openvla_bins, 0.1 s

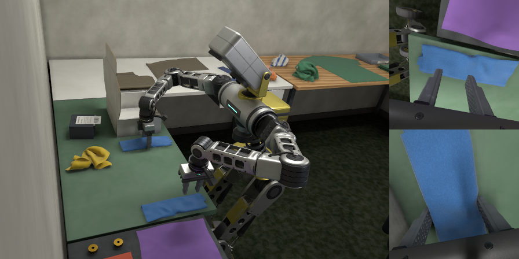R -234 58 1605, -7 85 52, 37 51 -78, 71. L -12 217 1186, -18 76 63, -92 10 -38, 39. Base. Camera 895, 11 -86 -50

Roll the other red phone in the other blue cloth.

129 125 126 128 128 128 217 128 128 128 128 128 128 89 128 128 128
